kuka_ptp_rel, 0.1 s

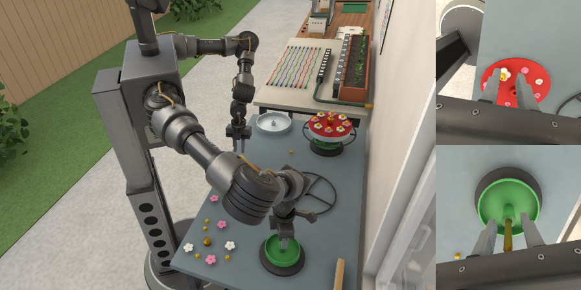R joints 87 68 -123 112 -56 -14 -39, 371 -459 900, 0 0 -100, -18 -98 0, 40. L joints 85 7 -126 116 -49 -18 74, 341 60 885, -7 -14 -99, 89 -46 0, 26. Torso joints 856. Base. Camera 138 -1029 1805, 8 78 -62, 98 -17 -10

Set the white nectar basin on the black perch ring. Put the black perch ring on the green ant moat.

R: PTP_REL {A1 2.65, A2 1.06, A3 1.07, A4 2.12, A5 -3.46, A6 1.17, A7 1.53}
L: PTP_REL {A1 0.82, A2 2.26, A3 -0.28, A4 -0.89, A5 0.36, A6 1.51, A7 -3.36}
L: GRIP(29.6)
